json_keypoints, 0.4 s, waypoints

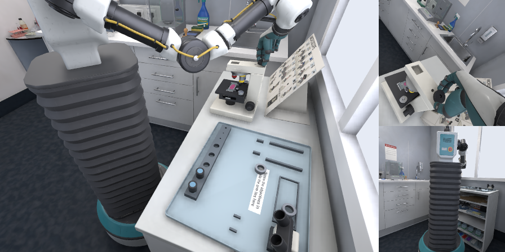R 599 -239 1078, 0 0 -100, 42 91 0, 28, tips 15 25 125, 24 68 125, 6 68 126, -10 40 66, -21 39 60. Base. Camera 39 -802 1382, 30 70 -65, 91 -41 -3
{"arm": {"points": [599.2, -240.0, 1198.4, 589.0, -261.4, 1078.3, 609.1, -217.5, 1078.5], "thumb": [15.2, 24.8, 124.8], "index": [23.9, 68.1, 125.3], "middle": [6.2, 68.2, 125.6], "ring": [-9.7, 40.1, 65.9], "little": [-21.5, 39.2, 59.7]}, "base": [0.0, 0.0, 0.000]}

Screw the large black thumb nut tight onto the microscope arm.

{"arm": {"points": [600.3, -240.4, 1197.8, 588.1, -250.9, 1077.9, 611.3, -229.7, 1077.8], "thumb": [16.2, 39.2, 121.5], "index": [23.2, 62.1, 124.0], "middle": [6.2, 61.2, 123.4], "ring": [-9.7, 40.1, 64.0], "little": [-21.0, 39.2, 57.7]}, "base": [0.0, -0.1, 0.000]}
